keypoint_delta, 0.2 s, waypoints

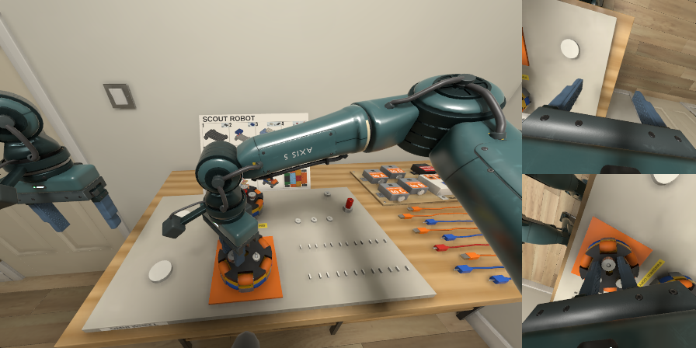R -59 334 222, 0 100 1, -72 0 70, 30. L -347 268 243, 0 100 0, -100 0 -8, 90. Base. Head -4 32. Camera 426, 0 53 85, 100 0 0

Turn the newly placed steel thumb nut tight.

R499500501513500520487500476 L500500500 B500500500 E501501
